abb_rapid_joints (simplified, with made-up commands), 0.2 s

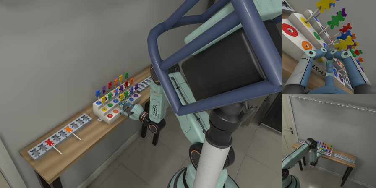R joints 24 56 123 -27 -97 65, 549 -142 73, 100 4 1, 3 -90 43, 0, tips 0 -6 146, -7 -1 133, -8 8 146. Torso joints 291. Base. Camera -62 537 908, 44 -63 -64, -77 -63 9
MoveAbsJ [24.1,56.1,123.3,-26.5,-97.0,64.6], v10, fine, tool0;
g_MoveTo 0.1;
Set_thumb [0.0,-6.1,145.9];
Set_index [-7.0,-0.5,133.1];
Set_middle [-7.7,7.9,146.1];
Set_torso [291.3];
Set_base [0.0,0.0,0.0];

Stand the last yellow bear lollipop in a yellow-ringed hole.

MoveAbsJ [24.1,56.9,122.9,-26.5,-97.2,64.4], v30, fine, tool0;
g_MoveTo 0.0;
Set_thumb [0.0,8.4,137.2];
Set_index [-6.3,-3.1,133.7];
Set_middle [3.1,-3.8,138.0];
